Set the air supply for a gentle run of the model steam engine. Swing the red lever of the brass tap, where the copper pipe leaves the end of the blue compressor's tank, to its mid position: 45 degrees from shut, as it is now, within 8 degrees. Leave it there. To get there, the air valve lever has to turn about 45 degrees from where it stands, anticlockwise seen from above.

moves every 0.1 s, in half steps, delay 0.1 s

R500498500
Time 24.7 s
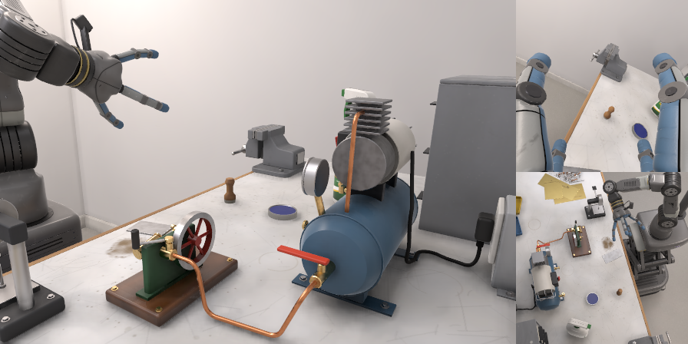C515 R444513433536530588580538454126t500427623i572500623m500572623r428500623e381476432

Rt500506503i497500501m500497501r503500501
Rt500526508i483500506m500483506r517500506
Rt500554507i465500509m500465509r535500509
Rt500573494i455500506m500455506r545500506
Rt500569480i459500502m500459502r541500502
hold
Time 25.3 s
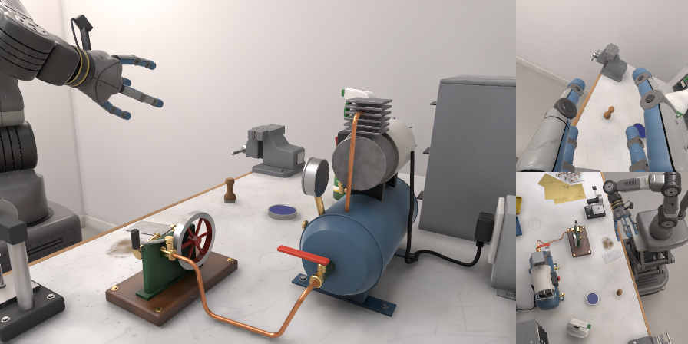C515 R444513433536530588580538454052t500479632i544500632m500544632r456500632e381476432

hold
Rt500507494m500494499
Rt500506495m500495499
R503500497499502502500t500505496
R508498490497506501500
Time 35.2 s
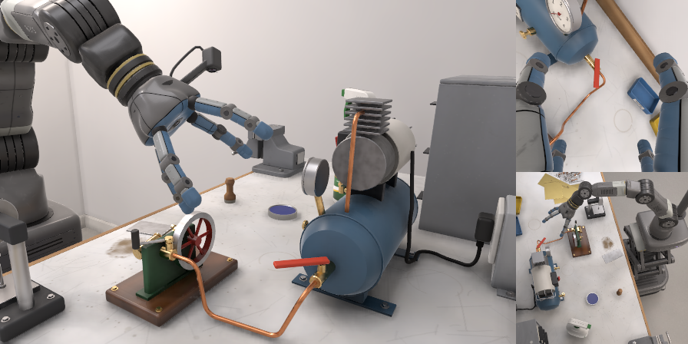C515 R491529358570569484468510406126t500427623i573500623m500572623r427500623e401489415

hold
hold
hold
hold
hold
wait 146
done
